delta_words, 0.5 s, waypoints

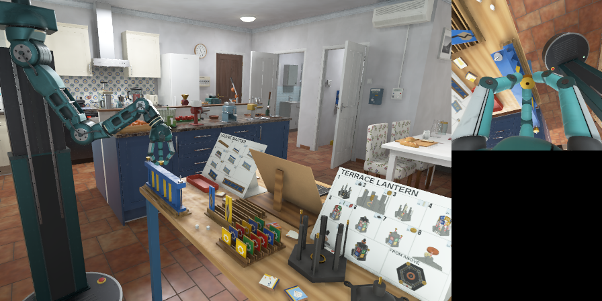R -269 339 1109, 0 100 0, -98 0 22, 21, tips 0 -18 152, 18 10 152, -16 9 152. Base. Camera 589, 0 25 97, 100 -2 0

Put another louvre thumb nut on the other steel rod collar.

R right 0 tipaway 0 close 15t500509496i491494496m511496495 B576506599
